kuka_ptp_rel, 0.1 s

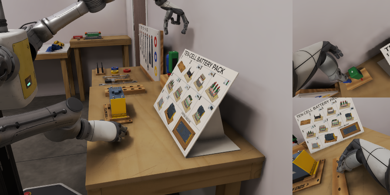R joints -8 85 -11 138 -157 30 -55, 461 -268 24, 36 75 -56, 90 -43 0, 0, tips 18 41 122, 19 58 124, 7 47 76, -11 44 67. L joints 114 42 -95 50 -81 68 -148, 802 107 327, 1 3 -100, -100 -1 -1, 69, tips 12 -8 134, 26 -93 135, 7 -94 135, -11 -44 71. Torso joints 639. Base. Camera 419 -1038 448, 18 91 -36, 98 -21 -2

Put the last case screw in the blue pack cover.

R: PTP_REL {A1 -0.88, A2 -0.41, A3 1.55, A4 -0.24, A5 1.94, A6 -0.12, A7 -1.95}
L: GRIP(69.6)
